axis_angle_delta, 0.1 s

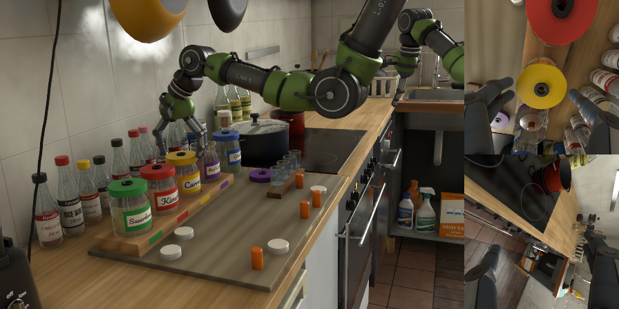R 352 -423 230, 61 -45 -65, 53 -38 76, 126, tips 0 -75 146, 12 74 147, -12 74 147. L 650 281 152, 0 -1 -100, 96 29 0, 86, tips 0 51 145, 12 -52 146, -12 -51 146. Base. Camera -113 1100 460, 57 -77 -28, -81 -58 -6

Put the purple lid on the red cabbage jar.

right position: 0.0 0.0 0.0; index: 0.0 0.0 0.0; middle: 0.0 0.0 0.0
left position: -0.7 -2.3 3.0; rotation: 0.00 0.01 1.00 8.5; gripper: 9.3; thumb: 0.0 0.4 0.1; index: 0.0 -0.2 0.1; middle: 0.0 -0.4 0.1
base: 0.0 0.0 0.0
